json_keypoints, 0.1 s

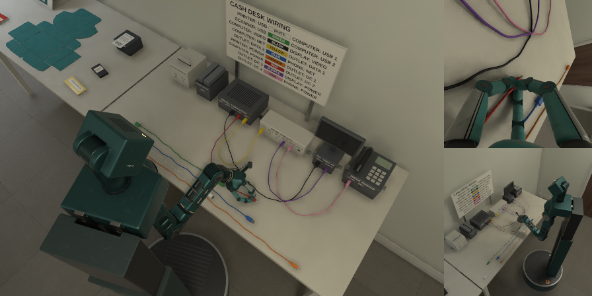R 340 -289 18, -19 -72 -66, -93 -9 37, 2, tips 0 -12 152, 3 1 146, -12 7 152. Base. Camera -212 -349 1292, 50 17 -85, 28 -96 -3
{"arm": {"points": [362.8, -202.3, 97.8, 350.0, -287.9, 13.9, 329.2, -290.0, 22.2], "thumb": [0.0, -12.0, 151.8], "index": [2.5, 1.5, 146.4], "middle": [-11.9, 6.9, 151.9]}, "base": [0.0, 0.0, 0.000]}

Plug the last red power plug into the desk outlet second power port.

{"arm": {"points": [361.8, -202.4, 100.3, 350.5, -287.1, 15.0, 326.0, -289.6, 24.8], "thumb": [0.0, 7.4, 140.8], "index": [-10.7, -6.3, 136.7], "middle": [12.6, -7.9, 135.0]}}
